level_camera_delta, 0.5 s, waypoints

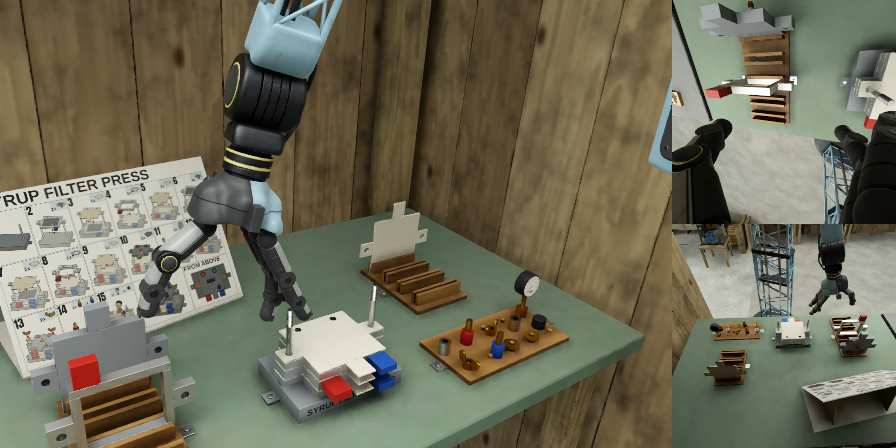R -137 407 643, -21 96 -21, 84 29 46, 141, tips 0 -83 176, 30 121 160, 0 81 178, -30 119 162. Base. Camera 1481, 2 40 91, 100 -6 0

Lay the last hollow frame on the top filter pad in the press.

R385507461526491475501t500500500i500504496m500499500r500506495 B500500500
